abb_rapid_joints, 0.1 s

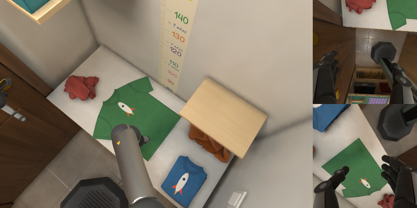R joints 104 8 -127 86 -55 17 19, 558 -48 217, 0 0 -100, -86 50 0, 80, tips 0 -49 145, 23 49 146, 0 49 146, -23 49 146. L joints 6 119 -11 131 -68 19 -140, 342 444 367, 0 0 -100, 0 -100 0, 126, tips 0 76 145, 23 -74 147, 0 -74 147, -23 -74 147. Torso joints 865. Base. Camera 495 -212 1176, 28 21 -94, 62 -79 1
T_ROB_R: MoveAbsJ [104.4,7.8,-127.3,85.7,-55.3,16.8,18.6], vmax, fine, tool0;
T_ROB_R: g_MoveTo 79.7;
T_ROB_R: Set_thumb [0.0,-48.5,144.8];
T_ROB_R: Set_index [23.0,48.9,146.5];
T_ROB_R: Set_middle [0.0,48.9,146.5];
T_ROB_R: Set_ring [-23.0,48.9,146.5];
T_ROB_L: MoveAbsJ [6.4,118.8,-10.8,131.1,-67.9,19.0,-139.5], vmax, fine, tool0;
T_ROB_L: g_MoveTo 126.1;
T_ROB_L: Set_thumb [0.0,75.7,144.9];
T_ROB_L: Set_index [23.0,-74.1,146.5];
T_ROB_L: Set_middle [0.0,-74.1,146.5];
T_ROB_L: Set_ring [-23.0,-74.1,146.5];
Set_torso [865.4];
Set_base [0.0,0.0,0.0];

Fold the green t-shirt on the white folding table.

T_ROB_R: MoveAbsJ [101.9,8.5,-127.8,84.0,-54.7,15.2,8.9], vmax, fine, tool0;
T_ROB_R: g_MoveTo 69.3;
T_ROB_R: Set_thumb [0.0,-42.6,144.8];
T_ROB_R: Set_index [23.0,43.4,146.5];
T_ROB_R: Set_middle [0.0,43.5,146.5];
T_ROB_R: Set_ring [-23.0,43.5,146.5];
Set_base [0.1,0.1,0.0];
